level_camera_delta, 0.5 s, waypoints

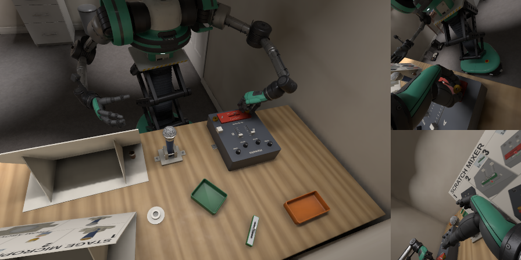R -221 531 551, 99 -16 2, 2 0 -100, 96, tips 15 -12 123, 21 106 124, 4 106 125, -13 107 122, -28 104 102. L 297 644 694, 0 100 -1, 93 0 -37, 18, tips 15 -31 124, 23 -63 125, 7 -64 125, -10 -40 61, -21 -40 56. Base. Camera 744, 6 76 65, 100 -8 0

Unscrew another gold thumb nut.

R500500500 L500500500500400501485t501485495i499508498m499509496r500499496l500499497 B500500500
